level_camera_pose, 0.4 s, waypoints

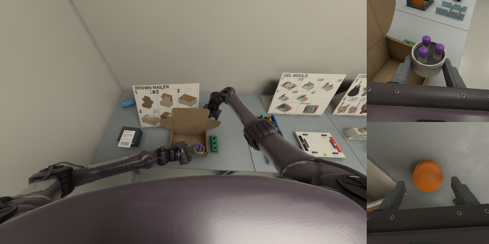R 182 729 475, 0 100 0, 84 0 -54, 81. L 78 664 227, 86 42 29, 32 0 -95, 52. Base. Camera 791, 0 85 53, 100 0 0
R546682369500600500584500446081 L520666307586542529532500405052 B500500500

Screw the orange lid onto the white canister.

R546690368500600500584500446081 L519666307586542529532500405042
